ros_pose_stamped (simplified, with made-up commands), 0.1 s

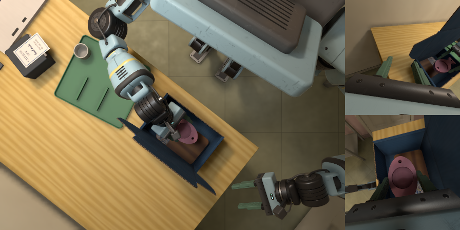R 499 72 96, 1 59 -81, 100 0 2, 72. L 549 334 206, 70 -48 -52, -57 -82 -1, 54. Base. Camera 454 22 1015, 3 -1 -100, -61 79 -2
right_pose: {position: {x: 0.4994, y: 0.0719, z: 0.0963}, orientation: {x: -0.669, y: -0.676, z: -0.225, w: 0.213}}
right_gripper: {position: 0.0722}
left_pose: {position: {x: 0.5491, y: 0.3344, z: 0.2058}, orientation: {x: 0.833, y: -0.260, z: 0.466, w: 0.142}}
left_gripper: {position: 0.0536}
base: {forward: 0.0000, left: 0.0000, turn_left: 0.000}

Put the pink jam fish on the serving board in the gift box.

right_pose: {position: {x: 0.4991, y: 0.0755, z: 0.0913}, orientation: {x: -0.669, y: -0.675, z: -0.226, w: 0.213}}
right_gripper: {position: 0.0674}
left_pose: {position: {x: 0.5490, y: 0.3344, z: 0.2059}, orientation: {x: 0.833, y: -0.260, z: 0.467, w: 0.143}}
base: {forward: -0.0001, left: 0.0000, turn_left: 0.000}
